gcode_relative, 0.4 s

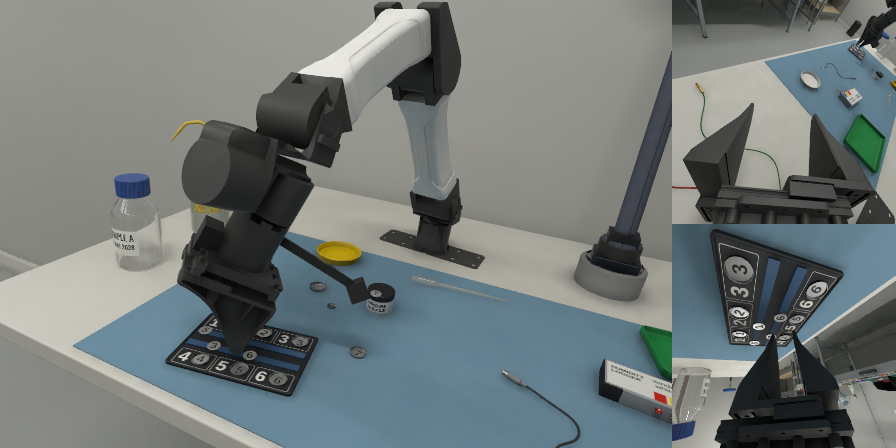R 523 -365 33, 34 -31 -89, 69 72 1, 23. L 312 372 105, 65 -64 -41, -62 -76 19, 75. Camera 801 -92 332, -80 -46 -37, -53 85 8

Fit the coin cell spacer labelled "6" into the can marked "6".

T1 G91 G1 X-12.1 Y6.4 Z-9.7 A0.3 B0.8 C2.8 S22.6
